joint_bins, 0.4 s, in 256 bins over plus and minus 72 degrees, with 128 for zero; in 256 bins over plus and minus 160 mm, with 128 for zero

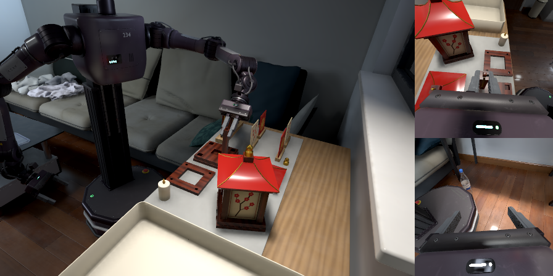R joints -43 48 -29 61 3 53 -166, 102 -365 523, 58 58 -57, 71 -71 0, 110. L joints 82 34 -83 61 -53 27 -130, 677 93 918, 23 -71 -67, -95 -31 0, 17. Torso joints 663. Base. Camera 1162 -515 1338, -60 63 -50, 70 71 5

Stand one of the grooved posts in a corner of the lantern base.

128 128 128 128 128 128 128 255 127 126 127 126 129 127 128 0 128 128 128 128
